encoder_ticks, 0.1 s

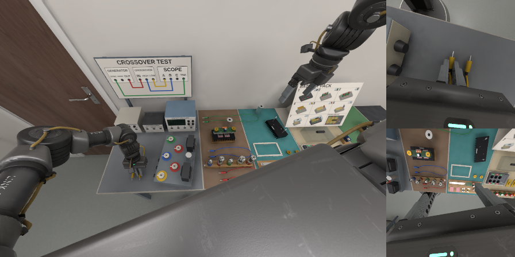R joints -5 134 -11 121 -52 28 128, 348 -529 1284, 0 0 -100, 0 -100 0, 110. L joints 72 12 -122 74 -65 7 -43, 419 189 867, -33 11 -94, 31 95 0, 10. Torso joints 935. Base. Camera 117 -25 1620, 54 -20 -82, -34 -94 0
1989,3567,1922,3422,1459,2370,3508,110,2862,2185,657,2894,1310,2123,1556,10,935,0,0,2048

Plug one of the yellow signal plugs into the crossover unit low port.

1990,3567,1922,3423,1459,2370,3509,110,2881,2206,688,2920,1291,2134,1614,0,935,0,0,2048
